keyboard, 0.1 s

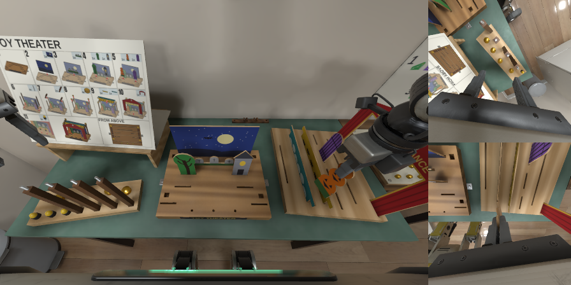R 303 331 172, 1 100 0, 98 -1 22, 3. L -374 245 175, 0 100 0, -71 0 -71, 60. Base. Head 0 52. Camera 528, 0 79 61, 100 0 0

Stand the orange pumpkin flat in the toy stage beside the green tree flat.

R> a24 r2 w2 q4 x3
